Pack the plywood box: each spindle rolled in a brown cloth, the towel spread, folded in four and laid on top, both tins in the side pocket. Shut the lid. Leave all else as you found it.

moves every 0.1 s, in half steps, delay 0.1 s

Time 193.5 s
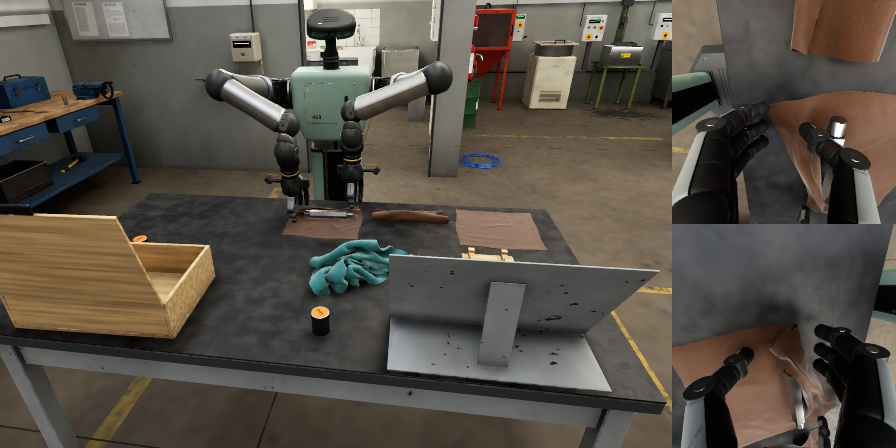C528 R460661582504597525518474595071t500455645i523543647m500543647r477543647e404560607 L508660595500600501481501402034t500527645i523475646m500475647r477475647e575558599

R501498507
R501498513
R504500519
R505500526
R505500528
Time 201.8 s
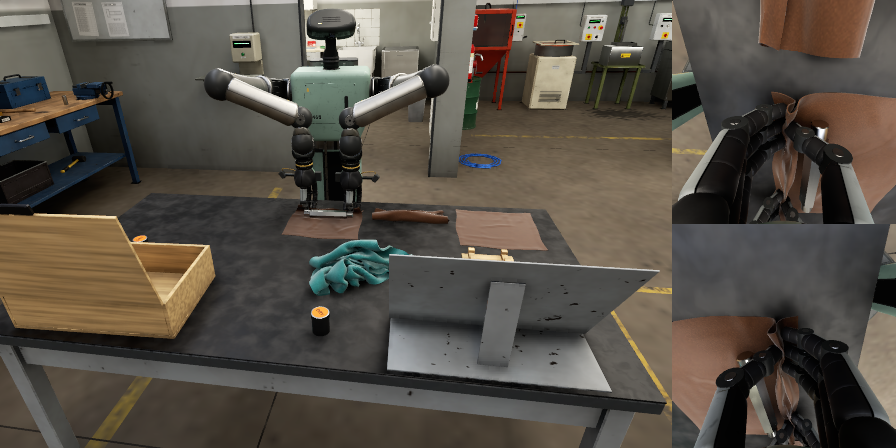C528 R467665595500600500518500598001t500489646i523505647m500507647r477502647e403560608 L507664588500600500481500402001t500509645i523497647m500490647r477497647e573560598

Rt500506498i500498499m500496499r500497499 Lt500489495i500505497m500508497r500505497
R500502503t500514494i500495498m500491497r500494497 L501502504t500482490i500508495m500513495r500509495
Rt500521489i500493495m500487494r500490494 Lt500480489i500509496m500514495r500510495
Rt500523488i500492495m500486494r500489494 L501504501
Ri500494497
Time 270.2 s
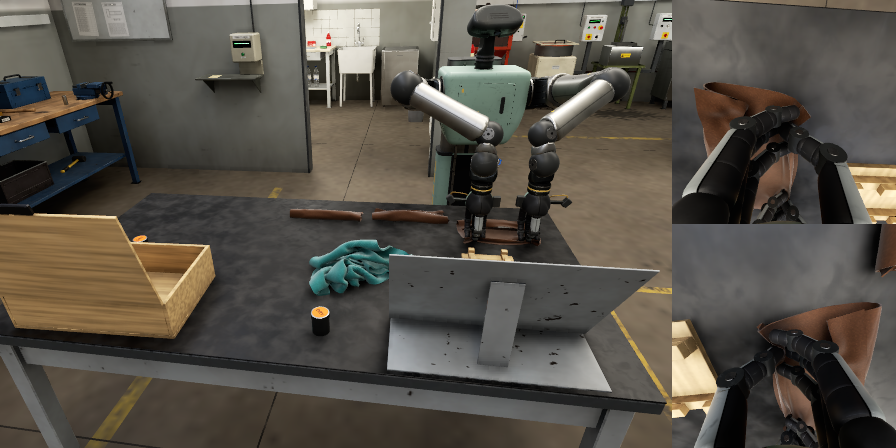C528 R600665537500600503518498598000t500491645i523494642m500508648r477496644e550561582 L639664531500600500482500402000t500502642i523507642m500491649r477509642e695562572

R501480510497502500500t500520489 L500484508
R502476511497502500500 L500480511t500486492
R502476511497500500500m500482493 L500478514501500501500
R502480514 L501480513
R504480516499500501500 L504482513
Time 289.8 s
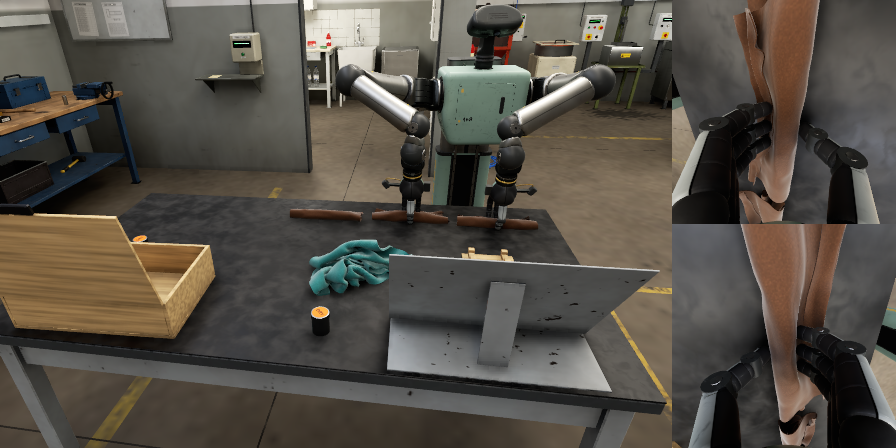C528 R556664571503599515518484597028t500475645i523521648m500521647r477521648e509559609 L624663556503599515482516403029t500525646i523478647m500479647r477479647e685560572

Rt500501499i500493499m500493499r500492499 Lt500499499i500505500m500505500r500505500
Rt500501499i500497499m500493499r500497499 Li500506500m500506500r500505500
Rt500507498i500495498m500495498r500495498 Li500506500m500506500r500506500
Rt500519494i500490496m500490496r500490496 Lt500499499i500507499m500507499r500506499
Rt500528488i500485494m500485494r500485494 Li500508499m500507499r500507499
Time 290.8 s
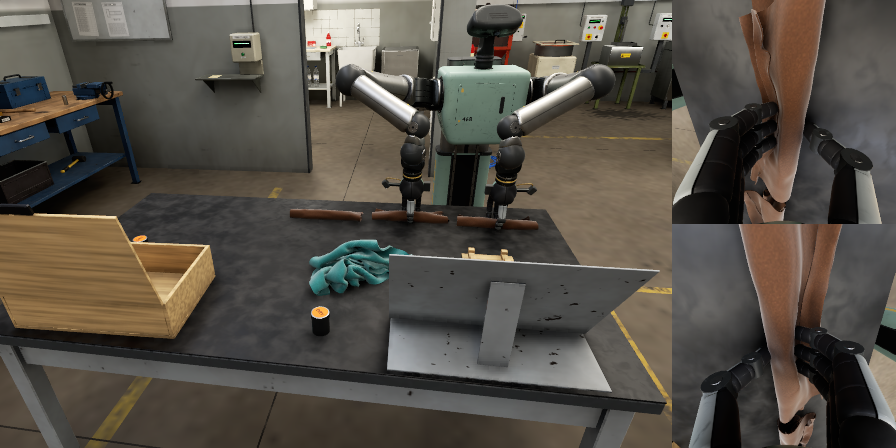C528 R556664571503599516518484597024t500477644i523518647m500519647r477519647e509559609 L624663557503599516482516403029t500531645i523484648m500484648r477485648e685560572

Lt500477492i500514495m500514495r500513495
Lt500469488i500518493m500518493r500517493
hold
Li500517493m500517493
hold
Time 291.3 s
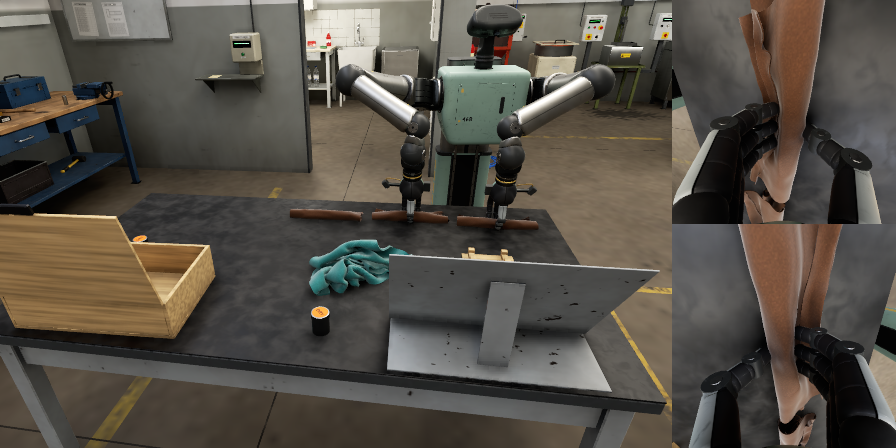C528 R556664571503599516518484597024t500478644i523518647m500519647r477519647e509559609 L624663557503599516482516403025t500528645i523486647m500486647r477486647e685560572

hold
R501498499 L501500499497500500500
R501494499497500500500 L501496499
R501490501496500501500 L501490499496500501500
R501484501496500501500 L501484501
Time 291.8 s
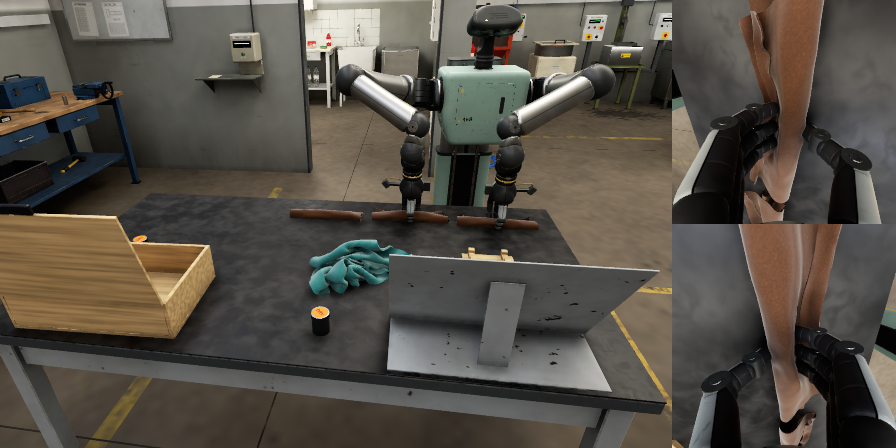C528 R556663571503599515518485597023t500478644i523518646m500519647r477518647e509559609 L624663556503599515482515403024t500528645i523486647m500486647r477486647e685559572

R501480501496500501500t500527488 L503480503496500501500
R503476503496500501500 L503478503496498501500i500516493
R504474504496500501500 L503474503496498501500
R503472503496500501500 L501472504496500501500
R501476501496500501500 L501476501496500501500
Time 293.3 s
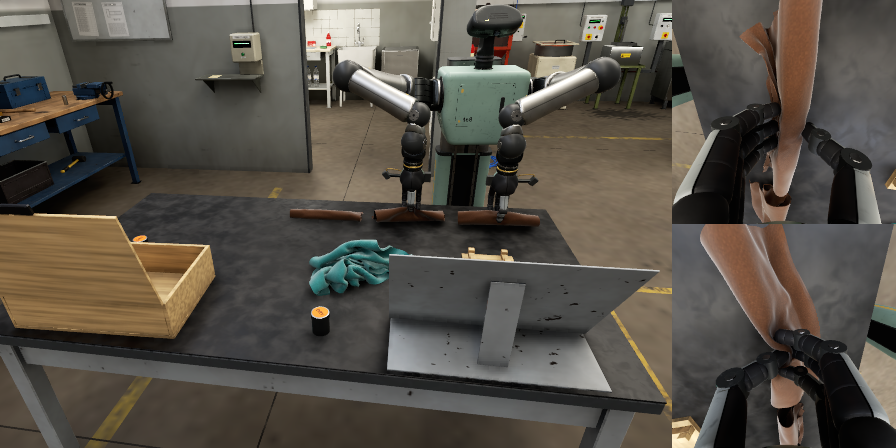C528 R556657571502599510518490598000t500497640i523499642m500513647r477497641e507556613 L624656556502600510482510402024t500528645i523487647m500487647r477487647e688555573

R503506503t500515491r500497499
R503506503i500496498m500480492r500497499
R503506503t500515491i500496498
R501504501
Rm500479491
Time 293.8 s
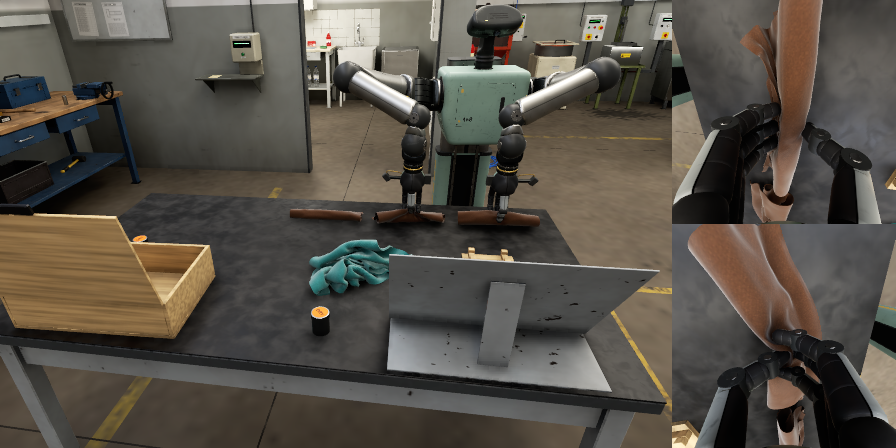C528 R556659571502599510518490598000t500498640i523497642m500513648r477495641e507557612 L624656557502600510482510402023t500528645i523487647m500487647r477487647e688555574

Rt500515491
R501500504
Rr500498500
R501494501i500497499
hold
Ri500496499m500478491r500498499
Rt500516491
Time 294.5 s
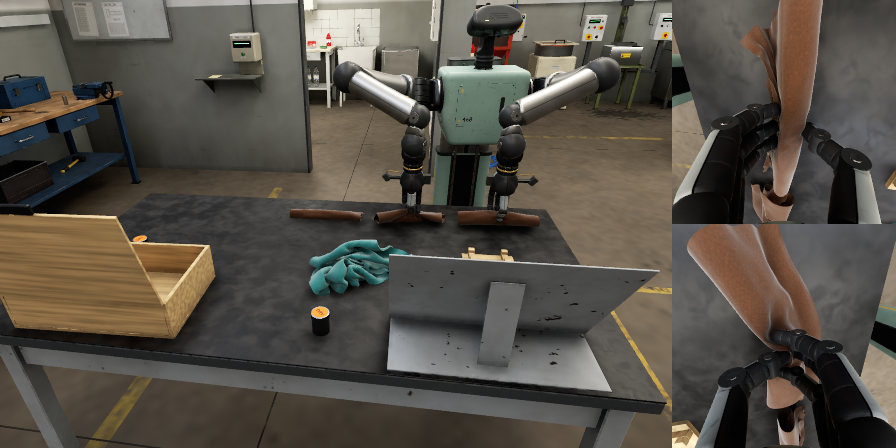C528 R556659570502599510518490598000t500498640i523496642m500513648r477494641e507557612 L624656557502600510482510402023t500528645i523487647m500487647r477487647e688555573

R503500503
Rt500509494i500502500m500484493r500504501
Rt500490502i500519504m500500498r500519505
Rt500472504i500530504m500515498r500533505
Rt500468505i500534504m500517499r500535505
Rt500471503m500519499r500526501
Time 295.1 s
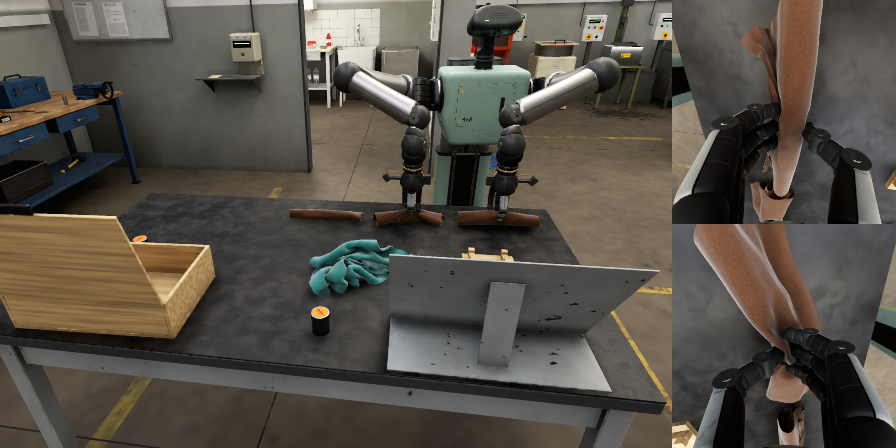C528 R556659571502599510518490598025t500480644i523520646m500523647r477520646e507557612 L624656557502600510482510402023t500528645i523487647m500487647r477487647e688555573

Rt500484501m500511500r500513500
Rt500493500m500505500
hold
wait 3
R503500503
R503496503
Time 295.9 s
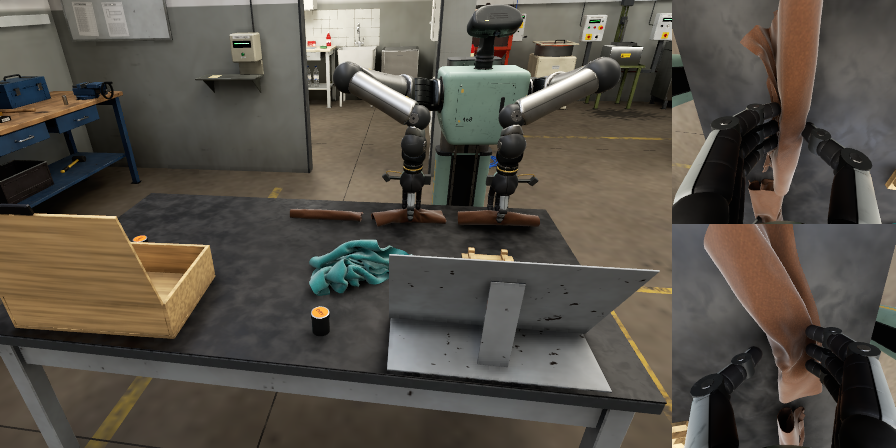C528 R556659571502599510518490598051t500465645i523533647m500533647r477533646e507558612 L624656557502600510482510402023t500528645i523487647m500487647r477487647e688555573

R501492504
R501488504
R501486501
R501484501
R503486503
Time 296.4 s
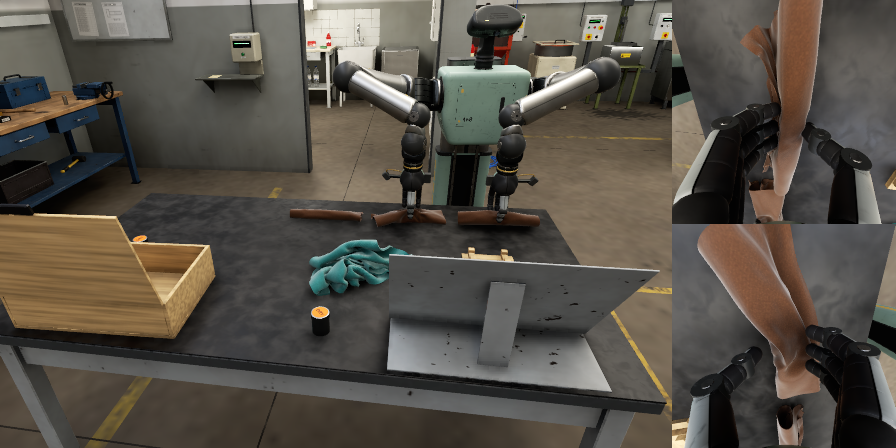C528 R556657571502599510518490598051t500465645i523533647m500533647r477533646e507557613 L624656557502600510482510402023t500528645i523487647m500487647r477487647e688555573

R503492503
hold
R501498501
hold
hold
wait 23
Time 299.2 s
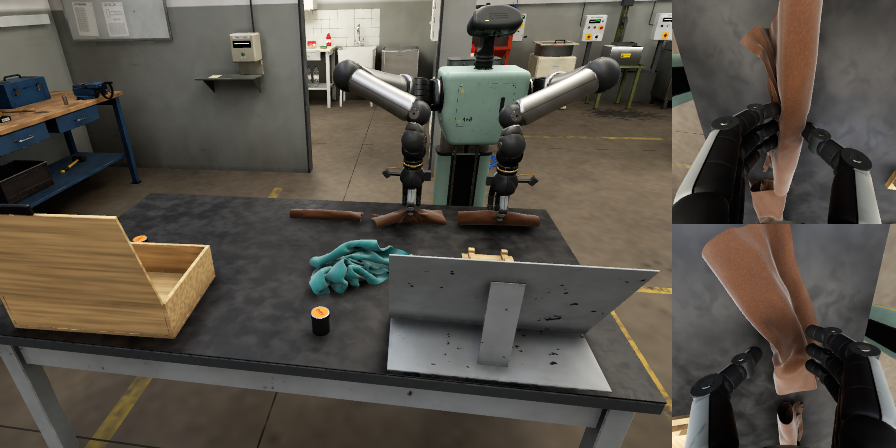C528 R556656571502599510518490598051t500465645i523533647m500533647r477533646e507556613 L624656557502600510482510402023t500528645i523487647m500487647r477487647e688555573

hold
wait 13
R503498503499500501500r500501500
R500496503496498501500t500496500i500504500m500504500r500504500
R497496503490494501500t500494500i500506500m500506500r500506500
R493496504484490501500
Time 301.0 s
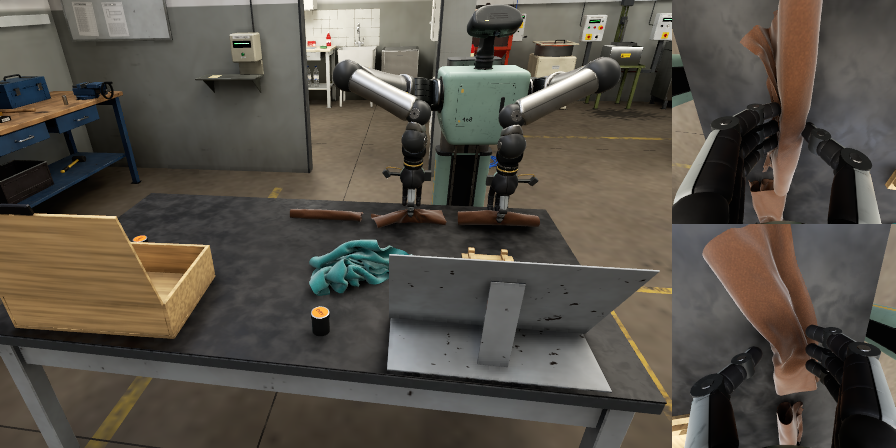C528 R555655571501600508517492598053t500464645i523535647m500534647r477535646e506556614 L624656556502600510482510402023t500528645i523487647m500487647r477487647e688555573

R490496507482488501500
R489494505480488502500
R489496505480488502500
R487498507480486502500
R487502507480486502500
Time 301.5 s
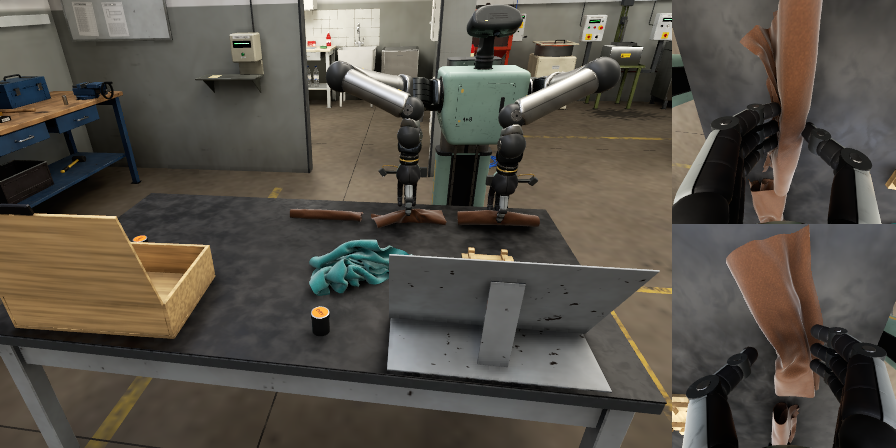C528 R552655571500600491506509599062t500460645i523539647m500539647r477538646e499559624 L624656557502600510482510402023t500528645i523487647m500487647r477487647e688555573

R487506507479486501500
R486510508480486499500e470542544
R487516507483488499500e475548537
R491520505487492501500e481542526
R496520504490494501500
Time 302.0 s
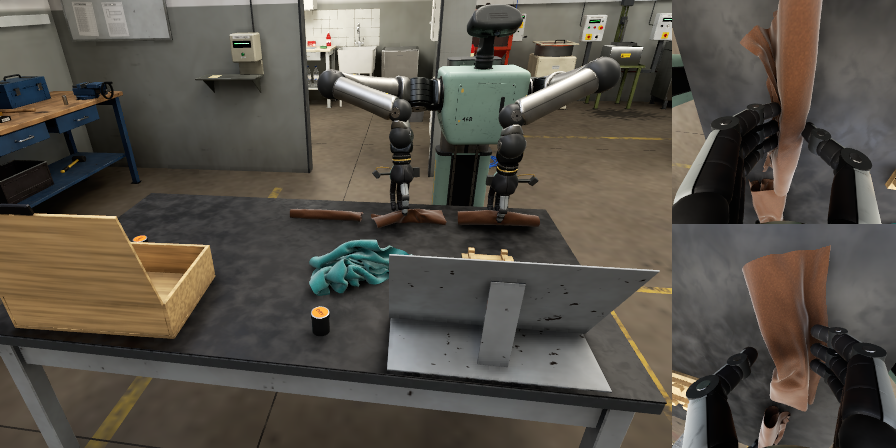C528 R548658572502597474494526596062t500459645i523539647m500539647r477539646e492569635 L624656557502600510482510402023t500528645i523487647m500487647r477487647e688555573

R497514503493496501500
R500506503
hold
hold
R501498501
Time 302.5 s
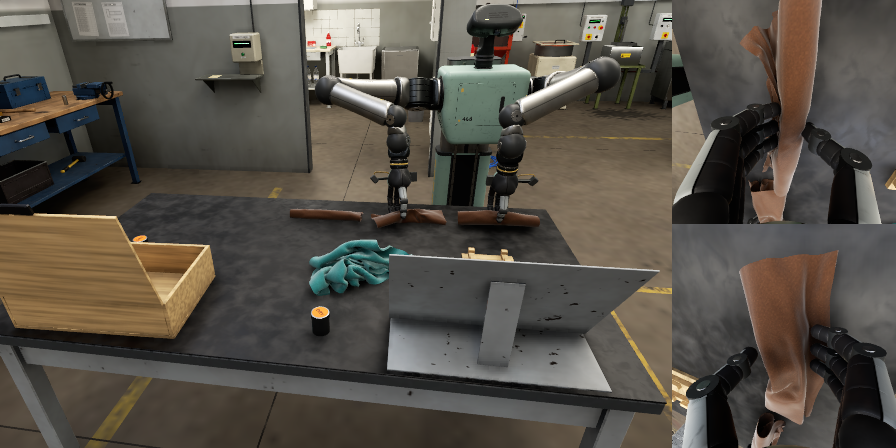C528 R548661572502596471491529595062t500459645i523539647m500539647r477539646e491571636 L624656557502600510482510402023t500528645i523487647m500487647r477487647e688555573

hold
hold
hold
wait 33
R501502501
R501506501
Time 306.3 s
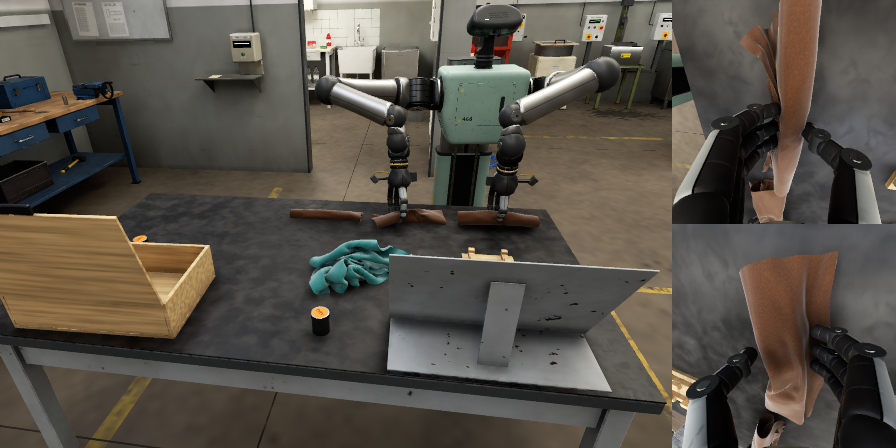C528 R548662572502596471491529595062t500459645i523539647m500539647r477539646e491572636 L624656557502600510482510402023t500528645i523487647m500487647r477487647e688555573

hold
R503502503499500499500
R503502506499502499500
R501500510500504500500
R501500513500506500500i500502500
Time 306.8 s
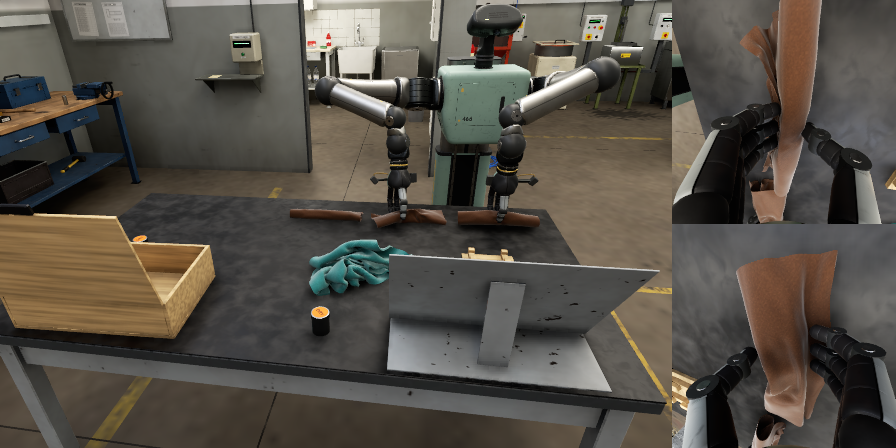C528 R547662573502596471493530595061t500459645i523537646m500538646r477538646e491572637 L624656557502600510482510402023t500528645i523487647m500487647r477487647e688555573

R502502514500508500500i500503500m500502500
R502502517500508500500
R501504518500508500500i500504500
R501504518500510500500r500502501
R501504518500510500500i500505501m500503501
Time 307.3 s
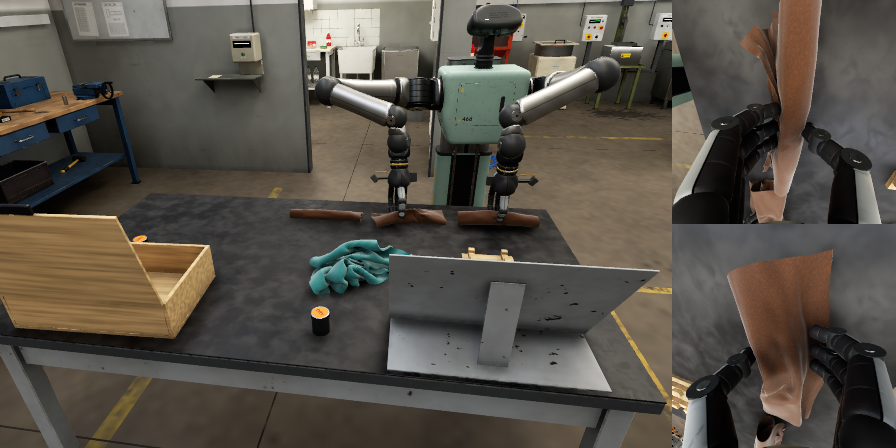C528 R547663576500596470500530596060t500459645i523537646m500537646r477537646e490572637 L624656557502600510482510402023t500528645i523487647m500487647r477487647e688555573

R501504518500508500500m500504501r500503501 L501494501
R499504520500508500500i500505501
R499506520500510500500i500506501r500504501
R499506520500510500500m500505501
R501506518500508500500r500505501
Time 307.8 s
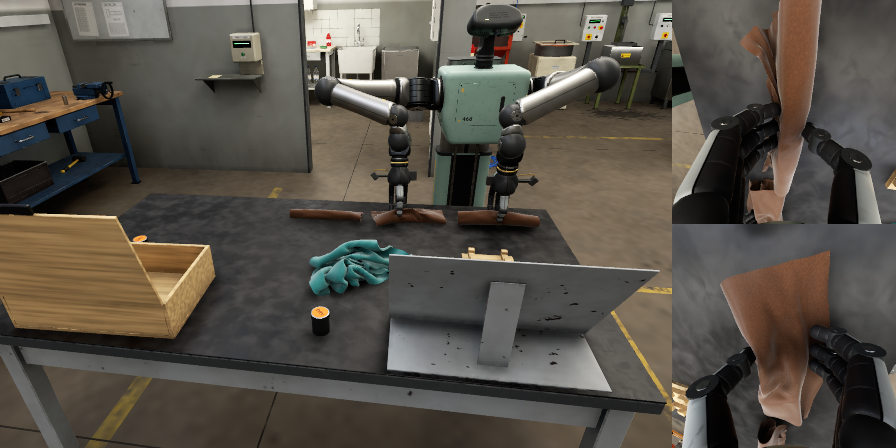C528 R547662579498596471508529595062t500458645i523538646m500538647r477537647e490573638 L624656557502600510482510402023t500528645i523487647m500487647r477487647e688555573

R501506516t500501500i500506501r500505500
R500506514500504500500i500506501
R501504513m500505500r500505500
Rt500502500i500507501
Rm500505500
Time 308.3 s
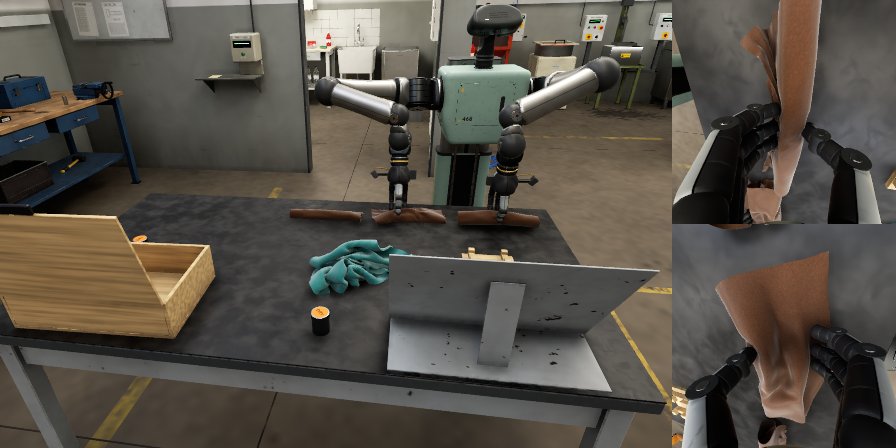C528 R547662581497596471511529595063t500458645i523538647m500539647r477540647e490573639 L624656557502600510482510402023t500528645i523487647m500487647r477487647e688555573

hold
R501506504t500502500
hold
Rr500502500
Rt500502500m500503500
Rm500502500
Rm500502501r500501500
R501502504t500503500i500499500m500498500r500498500
R501496504503500500500t500505500i500496500m500495500r500495500
R504486502507498499500i500495500
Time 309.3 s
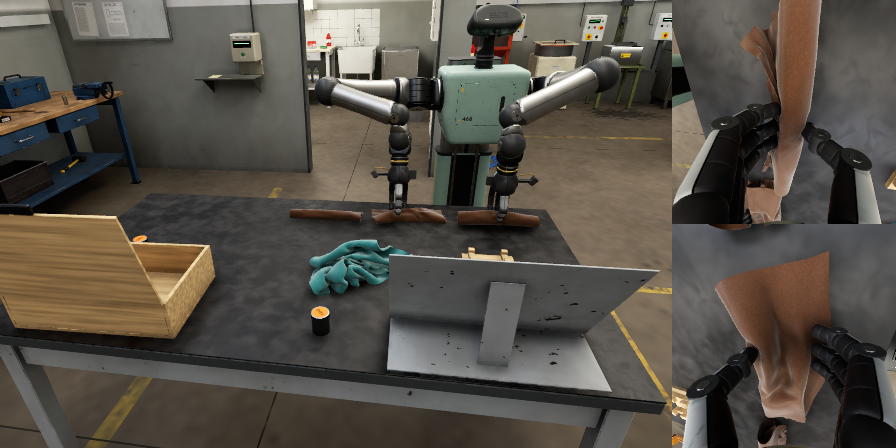C528 R547662582497596472511528595061t500460645i523538647m500539647r477539647e490573638 L624656557502600510482510402023t500528645i523487647m500487647r477487647e688555573

R507476496513496499500t500505500i500495500m500495500r500495500
R510472490516496499500t500504500i500496500m500495500r500495500
R515476483516498499500t500509498i500495499m500495499r500495499
R518480478516498499500t500501500i500499500m500499500r500499500
R519484477516498499500t500503500i500498500m500499500r500499500
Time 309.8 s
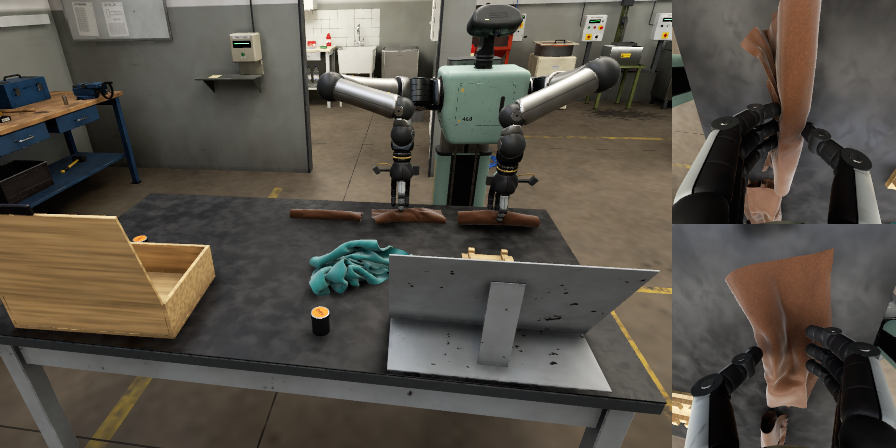C528 R549656578498599485509515599047t500468644i523532646m500532646r477532646e494566630 L624656557502600510482510402023t500528645i523487647m500487647r477487647e688555573

R521488475517498498500t500498500i500501500
R522492477517498498500t500499500
R522496479516498499500
R517500484514500500500
R513500488511500500500
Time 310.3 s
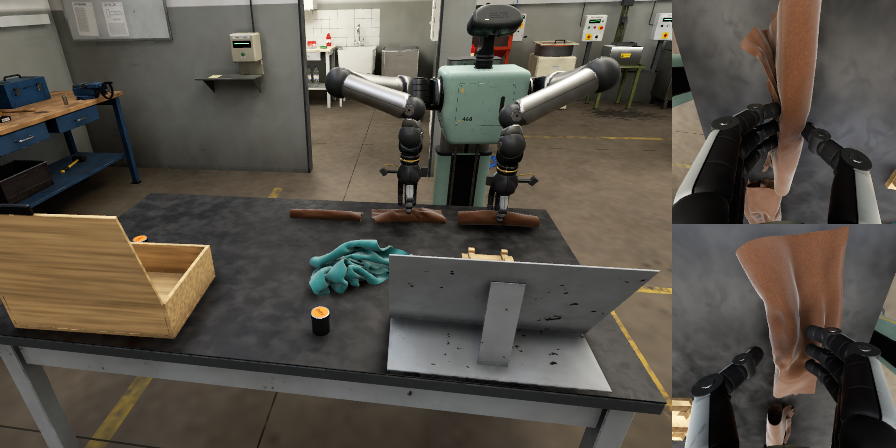C528 R554655572500600499508501600048t500467645i523532646m500532646r477532646e500562619 L624656556502600510482510402023t500528645i523488647m500487647r477487647e688555573

R510498493507500499500
R507498499504500499500
R504500502 Lt500476490i500513495m500513495r500513495
R503500500 L503504503t500488495i500507498m500510497r500507498
Li500505500r500505499
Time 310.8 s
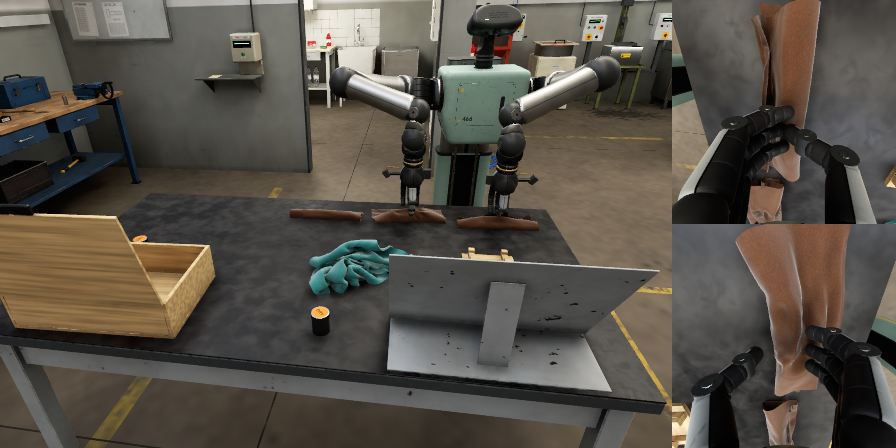C528 R555655571500600505508495600048t500467645i523532646m500532646r477532646e504562614 L624656557502600510482510402000t500507638i523503640m500495644r477503641e688555573

Lt500511507i500490506m500497503r500491506
Lt500508506i500491506m500500502r500492506
Lt500506505i500495505m500502501r500495505
Lt500501503m500504501r500501502
Lt500498501i500503500m500505500
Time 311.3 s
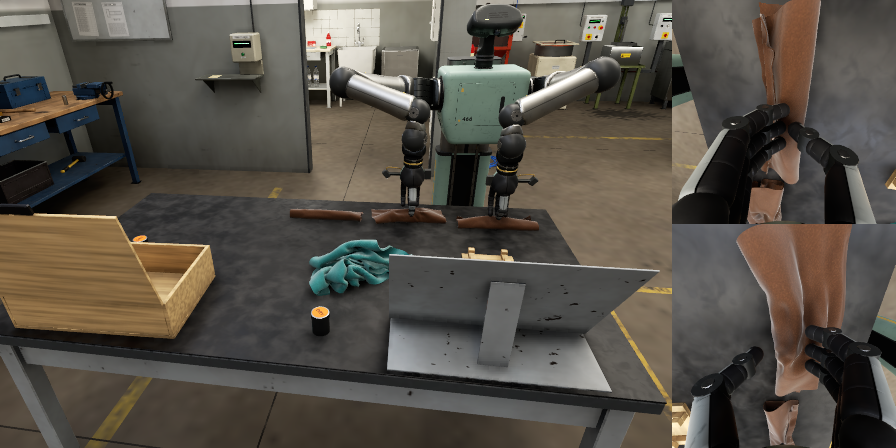C528 R556656571500600505508495600048t500467645i523532646m500532646r477532646e504562614 L624656557502600510482510402000t500514644i523498647m500496647r477498646e688555573

Lt500496501i500502500r500502500
Lt500499500i500490500m500492500r500490500
L501496501497500500500t500503500i500486500m500490499r500486500
L503496503496500501500t500507499i500484500m500490499r500484500
L503496503496500501500t500511500i500486500m500486500r500486500
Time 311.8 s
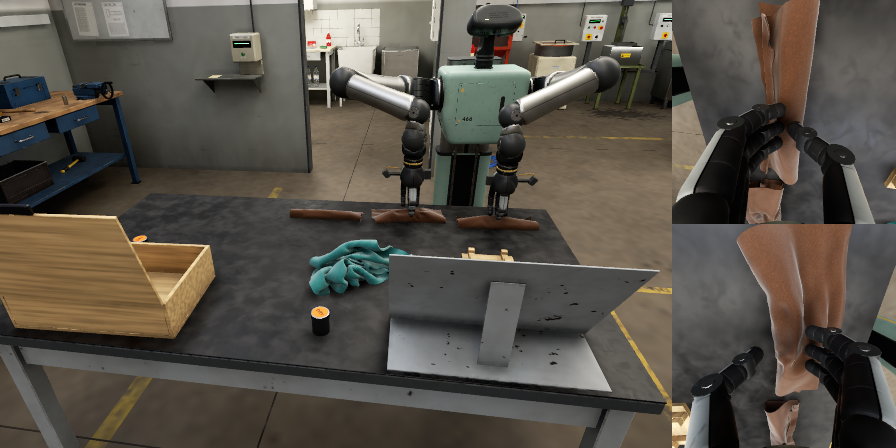C528 R555656571500600505508495600048t500467645i523532646m500532646r477532646e504562614 L624656557501600508482508402007t500515645i523488646m500490646r477488646e688554573

L503496503496500501500t500512500i500487500m500485500r500487500
L501494501496500501500t500513500i500487500m500484500r500487500
L501494501493500501500t500512500i500489500m500487500r500489500
Lt500508500i500492500r500492500
L501496504496500501500
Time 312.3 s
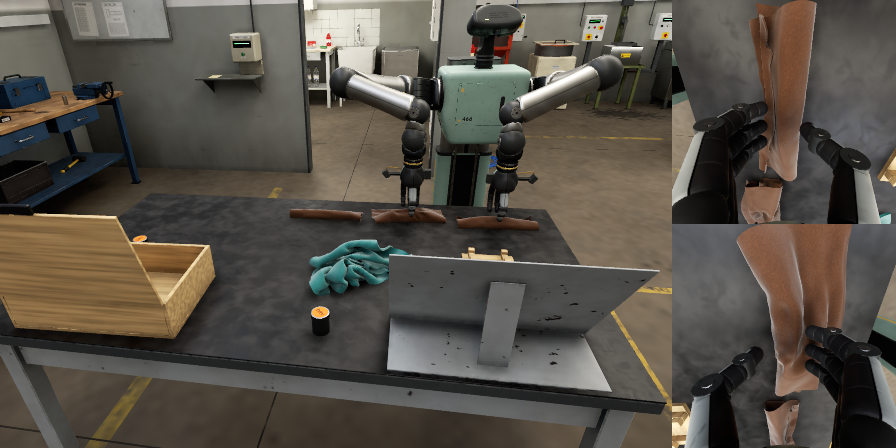C528 R556656571500600505508495600048t500467645i523532646m500532646r477532646e504562614 L624655557501600504482504402042t500531645i523471646m500471646r477471647e689553574

L503496503496500501500
hold
L503498503
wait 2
R501502501 L500502500
R503504503497498500500e504492499 L497506497500498500500
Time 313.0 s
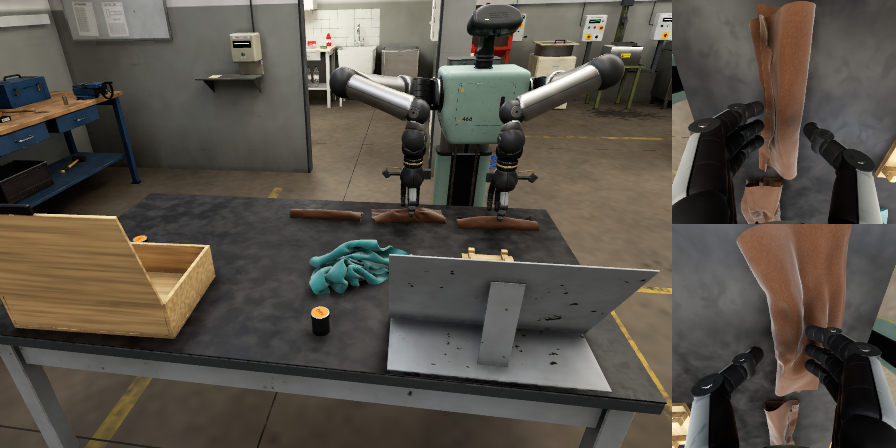C528 R555656571500600505508495600048t500467645i523532646m500532646r477532646e504562614 L623655556500600502482502402045t500532645i523469646m500469646r477469647e690553574

R503508503496498501500e504490499 L496510496500496500500
R503512500496498501500e503494497 L496512496500496500500
R501516501e502502496 L499516496
R501516501e500508494 L500518497500498500500
R503518503e502506493 L501518501
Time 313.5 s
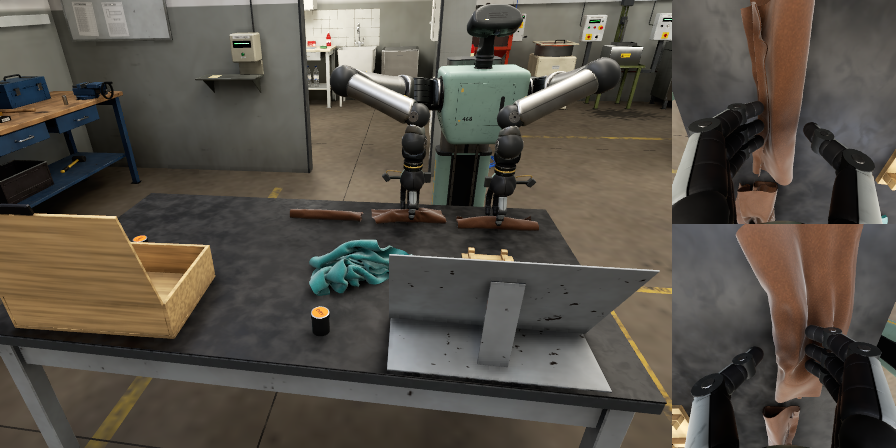C528 R555660570500600502506498600048t500467645i523532646m500532646r477532646e504561614 L622659555500600502485502401045t500532645i523469646m500469646r477469647e688556573

R503516503497500500500e502508496 L501518501
R501514501 L503516503
R501512501 L503512503
R501510501 L503508503
R501506501 L501506501
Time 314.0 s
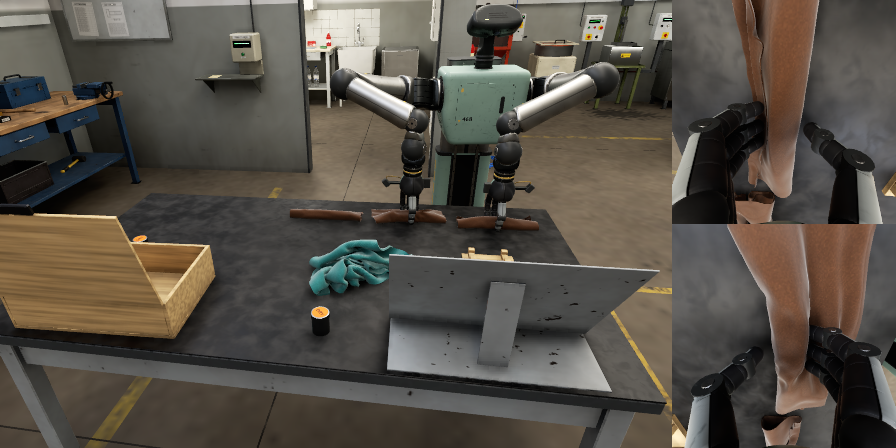C528 R555664570500600501506499600048t500467645i523533646m500532646r477532646e504563613 L622663555500600502485502401045t500532645i523469646m500469646r477469647e687559572

R501502501500500500500
hold
R503498503
hold
L501500501
R501502501 L501504501
R501508501 L503510503
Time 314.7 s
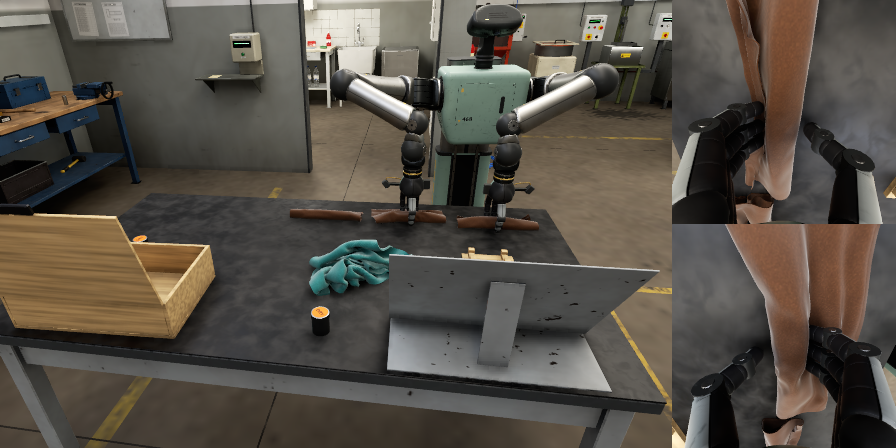C528 R556665571500600501506499600048t500467645i523533646m500532646r477532646e504563613 L622664555500600502485502401045t500532645i523469646m500469646r477469647e687559572

R501510501 L503510503
Ri500499500 Li500500501
hold
hold
Ri500499501m500500501r500500501
R501506501t500500501 L503506500i500499501
